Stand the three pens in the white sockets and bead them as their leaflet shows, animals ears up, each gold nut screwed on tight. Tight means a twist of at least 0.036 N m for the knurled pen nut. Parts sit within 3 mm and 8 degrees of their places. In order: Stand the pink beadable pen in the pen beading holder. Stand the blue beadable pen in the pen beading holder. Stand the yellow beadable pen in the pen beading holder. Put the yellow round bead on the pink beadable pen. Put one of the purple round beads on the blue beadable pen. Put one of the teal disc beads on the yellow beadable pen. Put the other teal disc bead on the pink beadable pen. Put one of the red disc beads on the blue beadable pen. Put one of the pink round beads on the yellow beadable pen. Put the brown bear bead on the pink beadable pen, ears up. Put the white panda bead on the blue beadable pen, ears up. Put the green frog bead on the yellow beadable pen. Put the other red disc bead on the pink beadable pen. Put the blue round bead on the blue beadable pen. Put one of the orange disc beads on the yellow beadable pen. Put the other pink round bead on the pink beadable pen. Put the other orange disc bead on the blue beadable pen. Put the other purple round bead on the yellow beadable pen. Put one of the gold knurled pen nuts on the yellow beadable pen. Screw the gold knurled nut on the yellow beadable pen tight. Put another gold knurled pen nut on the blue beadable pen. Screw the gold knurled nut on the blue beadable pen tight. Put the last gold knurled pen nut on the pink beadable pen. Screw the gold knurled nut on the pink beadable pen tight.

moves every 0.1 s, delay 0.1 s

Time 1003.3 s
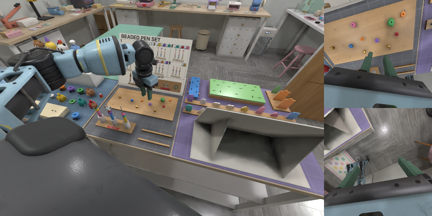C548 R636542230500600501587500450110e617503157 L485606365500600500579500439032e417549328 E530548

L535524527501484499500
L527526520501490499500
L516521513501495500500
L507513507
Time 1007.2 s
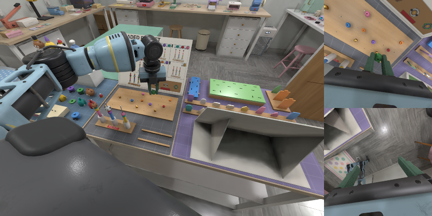C548 R636542230500600501587500450110e617503157 L489601365500600501599499517021e420548329 E530548

L473474473499464501500e469489490
L472476472499465500500e468488488
L469478471500469500500e466490485
L467482468500474501500e464493482
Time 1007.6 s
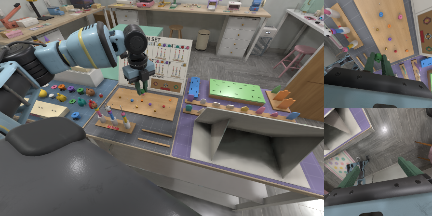C548 R636542230500600501587500450110e617503157 L478590353500600500577499564021e406544325 E530548

L466488466499482500500e464495479
L466496466499489500500e465498477
L474499474e474498481
L484501484
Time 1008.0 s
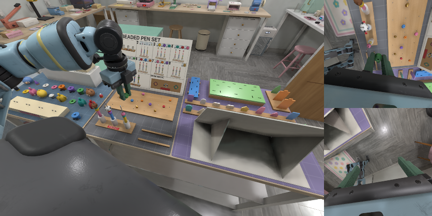C548 R636542230500600501587500450110e617503157 L463585339500600501555499583021e390542316 E530548

L492501492
hold
hold
L500500500
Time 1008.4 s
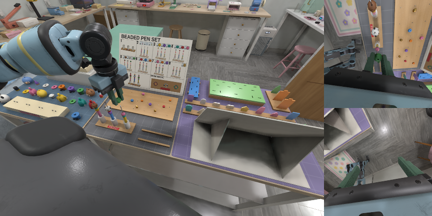C548 R636542230500600501587500450110e617503157 L459585335500600500555500584021e385542312 E530548

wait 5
L502503497
L503507495
L502507496
L501506499500499500500
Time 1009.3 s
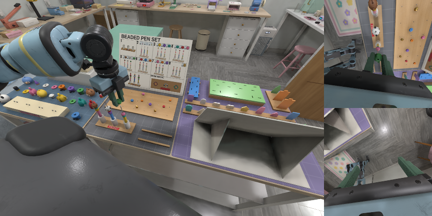C548 R636542230500600501587500450110e617503157 L459587334500600500555500584021e386542312 E530548

L500506500
L500508500
L500514500
L500520500
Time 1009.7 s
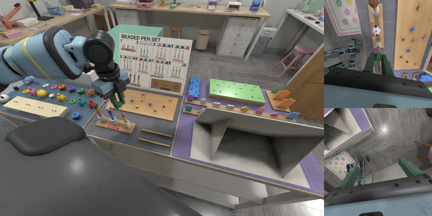C548 R636542230500600501587500450110e617503157 L460590334500600500554500584021e386543312 E530548

L501522500
L501521500
L500514500
L500507500
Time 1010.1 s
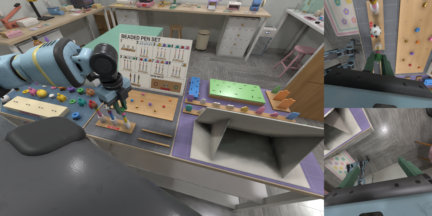C548 R636542230500600501587500450110e617503157 L460599334500600500554500584021e386545312 E530548

hold
hold
L500500500500500500514
hold
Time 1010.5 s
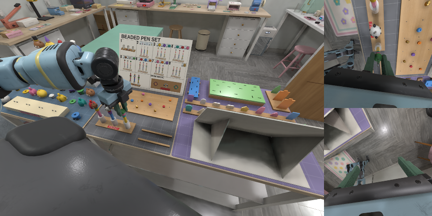C548 R636542230500600501587500450110e617503157 L460600334500600500554500584021e386546312 E530548

hold
hold
L501500499
L507498495
L514496492500501500500
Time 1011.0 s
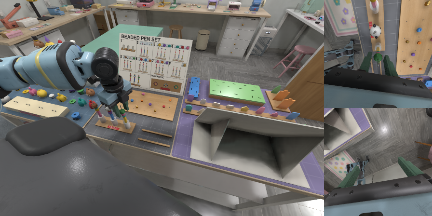C548 R636542230500600501587500450110e617503157 L460600334500600500554500584035e386546312 E530548

L525494493500506500500
L533494497500512500497e528500520
L535499512500522500500e532501521
L532504527500532500497e533503519
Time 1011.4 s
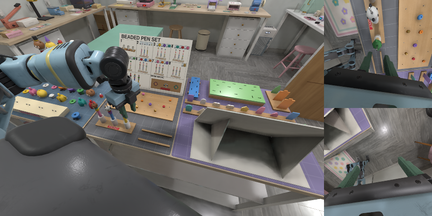C548 R636542230500600501587500450110e617503157 L470598331500600500561500579031e394546318 E530548

L530508534499536500500e533504517
L529508535500536499497e534502515
L529508535500536499500
L529508535500536499497
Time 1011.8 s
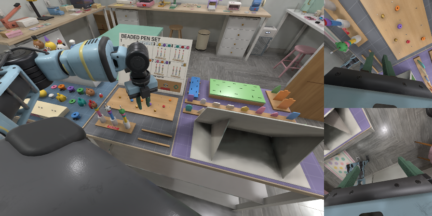C548 R636541230500600500587500450110e617503157 L483600344500600500592501540025e408547325 E530548

L530514535500535499500
L530520535500532499500
L527529530501524500500
L523535523501516500500
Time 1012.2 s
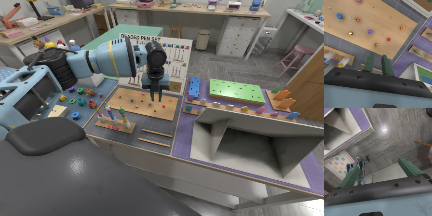C548 R636542230500600501587500450110e617503157 L496606359500600499600500490022e424550330 E530548

L515531514501508500500
L508521507
L503511503
L501505501
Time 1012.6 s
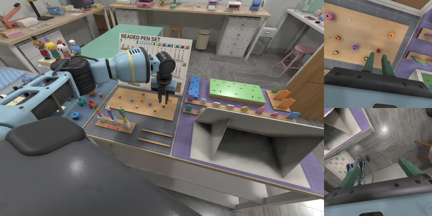C548 R636542230500600501587500450110e617503157 L503618365500600500597500475022e434556330 E530548

hold
hold
hold
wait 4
L500504500e500498500
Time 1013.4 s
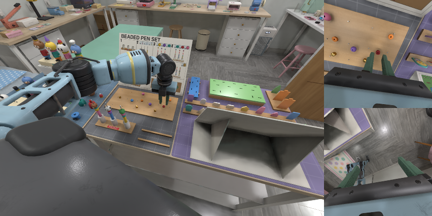C548 R636542230500600501587500450110e617503157 L503619366500600500597500476022e435556330 E530548

L500509500
L500512501
L500513501
L500511500
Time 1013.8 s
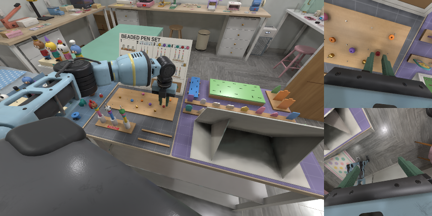C548 R636542230500600501587500450110e617503157 L503623366500600500597500476022e435557330 E530548

L500508500
L500504500
hold
L500500500500500500497
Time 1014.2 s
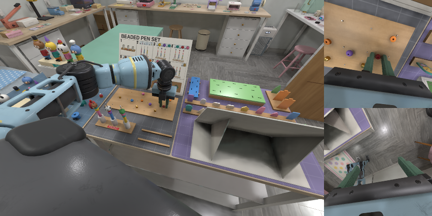C548 R636542230500600501587500450110e617503157 L503626366500600500597500476022e436559330 E530548

hold
L500500500500500500497
hold
L500500500500500500497
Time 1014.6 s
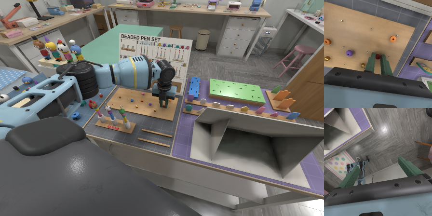C548 R636542230500600501587500450110e617503157 L503626366500600500597500476016e436559330 E530548

hold
L500500500500500500497
hold
L500499500
L500493500
L499484500
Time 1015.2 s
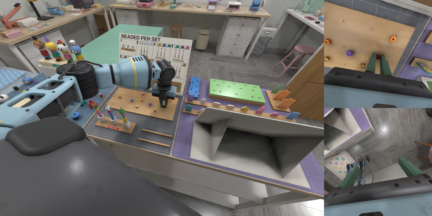C548 R636542230500600501587500450110e617503157 L503626366500600500597500476013e436559330 E530548

L493471498
L485462495
L473463492e468481499
L463469489e460483496
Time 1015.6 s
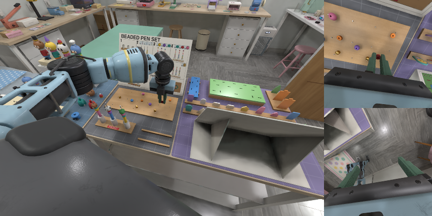C548 R636542230500600501587500450110e617503157 L500615365500600500597500476013e431554330 E530548

L458473487e456486492
L457475487
L456475487499500500500
L456477486
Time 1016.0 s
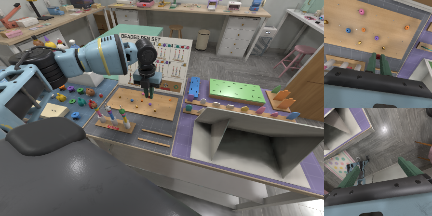C548 R636541230500600501587500450110e617503157 L483602360500600501597500476013e413547327 E530548

L456476486
L456476487
L456478487
L455481486
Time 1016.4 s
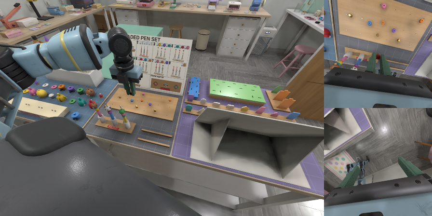C548 R636542230500600501587500450110e617503157 L465592354500600501597500476013e395544319 E530548

L453485486
L452490486
L453496485
L456500486
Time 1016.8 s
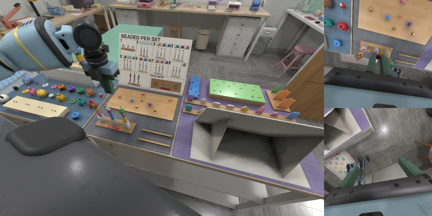C548 R636542230500600501587500450110e617503157 L444585348500600500597500476013e380541306 E530548

L467501490
L480501494
L490501497
L496501499
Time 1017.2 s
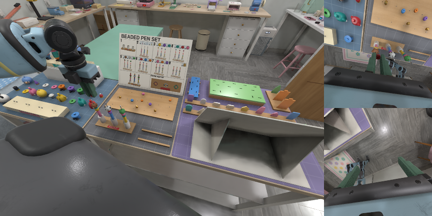C548 R636541230500600501587500450110e617503157 L430585343500600500597500476013e370540295 E530548

hold
hold
hold
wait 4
L499502498
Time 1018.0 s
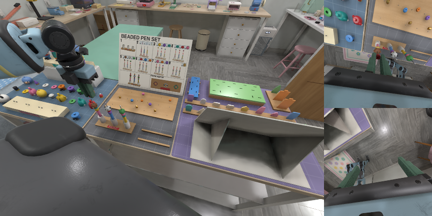C548 R636542230500600501587500450110e617503157 L429586343500600500597500476013e370540294 E530548

L497504496
L498505496
L499505498
L500506500
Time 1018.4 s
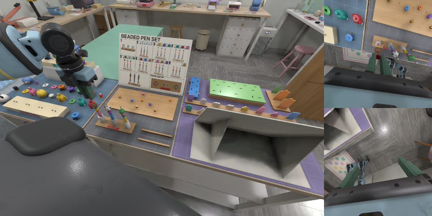C548 R636541230500600501587500450110e617503157 L428587342500600500597500476013e369540293 E530548

L500508501
L500514500
L500519500
L500515500
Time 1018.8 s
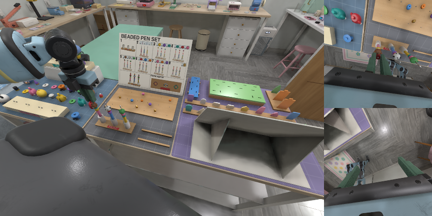C548 R636542230500600501587500450110e617503157 L428592342500600500597500476013e369541293 E530548

L500508500
hold
hold
L500500500500500500514
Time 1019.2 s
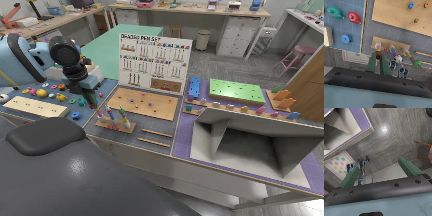C548 R636542230500600501587500450110e617503157 L428595342500600500597500476013e369541293 E530548

hold
hold
hold
L500499501
L502497508
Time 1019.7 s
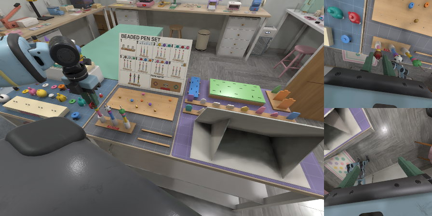C548 R636542230500600501587500450110e617503157 L428595342500600500597500476027e369541292 E530548

L506497517
L516503528
L525511535500500500497
L532518536500500500497e531505536
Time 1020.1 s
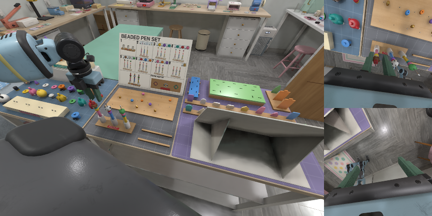C548 R636541230500600501587500450110e617503157 L431595349500600500597500476027e373542299 E530548

L535523534
L536525533
L535528532
L532532530
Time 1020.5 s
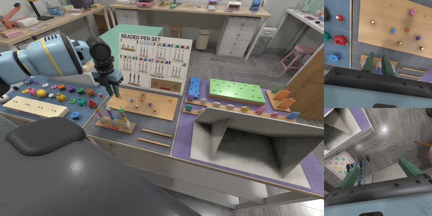C548 R636541230500600501587500450110e617503157 L446604364500600499597500476024e387545313 E530548

L527534527
L518528518
L510519511
L504510506
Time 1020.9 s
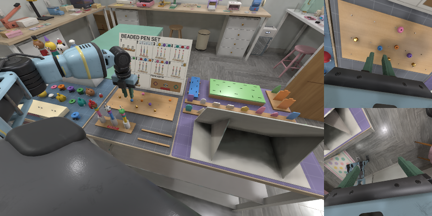C548 R636541230500600500587500450110e617503157 L457617374500600499597500476024e402551322 E530548

L501505502
hold
hold
hold
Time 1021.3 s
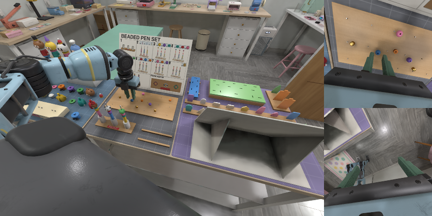C548 R636541230500600501587500450110e617503157 L458620376500600500597500476024e404552323 E530548

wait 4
L500507501
L500513502
L500516502
L499513501
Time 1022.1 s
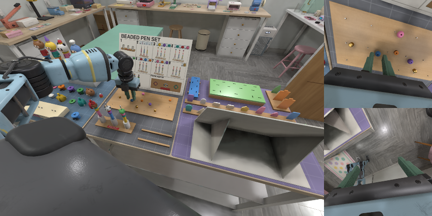C548 R636541230500600501587500450110e617503157 L458622376500600500597500476024e404553323 E530548

L500508500
hold
hold
L499500500500500500497
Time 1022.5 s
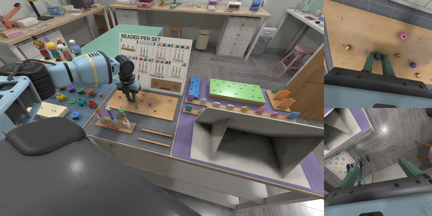C548 R636541230500600501587500450110e617503157 L459626377500600500597500476024e405555323 E530548

hold
L500500500500500500497
hold
L500500500500500500497
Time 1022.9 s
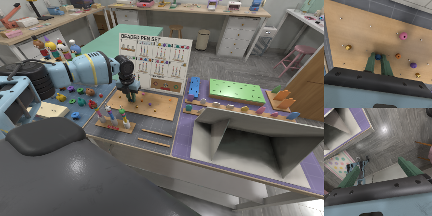C548 R636541230500600501587500450110e617503157 L458626377500600500597500476018e405555323 E530548

hold
L500500500500500500497
hold
L500499500
L500492500
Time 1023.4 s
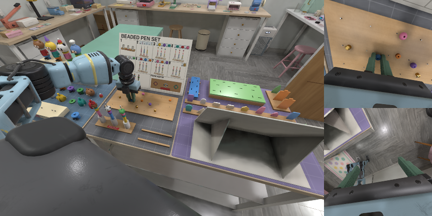C548 R636541230500600501587500450110e617503157 L458626377500600500597500476015e405555323 E530548

L500483499e497490500
L498470495
L496460490
L493457481
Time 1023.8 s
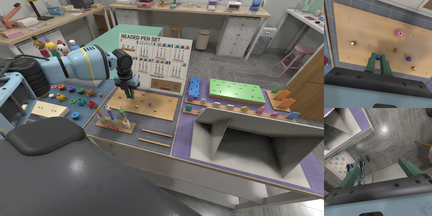C548 R636542230500600501587500450110e617503157 L458617375500600500597500476015e403551323 E530548

L491458473
L488461468
L487463467
L487465465
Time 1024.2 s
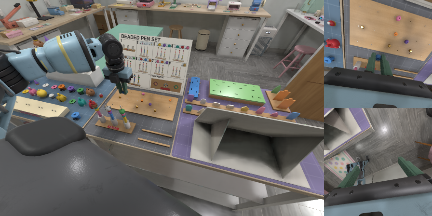C548 R636542230500600501587500450110e617503157 L453599364500600501597500476015e393546318 E530548

L486468463
L485475460
L485484459
L489492468
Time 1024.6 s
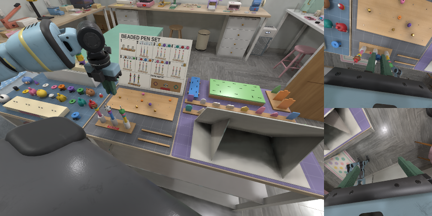C548 R636542230500600501587500450110e617503157 L447587347500600501597500476015e382542309 E530548

L493498480
L497500490
L499501496
L500500498
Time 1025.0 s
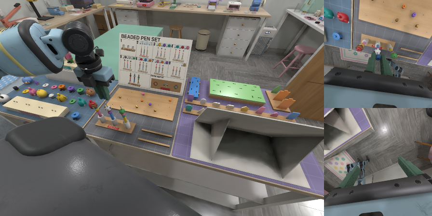C548 R636542230500600501587500450110e617503157 L445586340500600500597500476015e377541303 E530548

hold
L500500500
hold
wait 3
L499503497
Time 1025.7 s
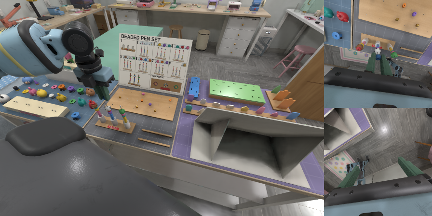C548 R636542230500600501587500450110e617503157 L445586339500600500597500476015e377541303 E530548

L498505494
L498506496
L499505499
L500506500
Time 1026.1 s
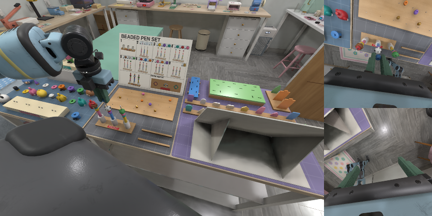C548 R636542230500600501587500450110e617503157 L444588338500600500597500476015e376541302 E530548

L500508500
L500514500
L500518500
L500515499
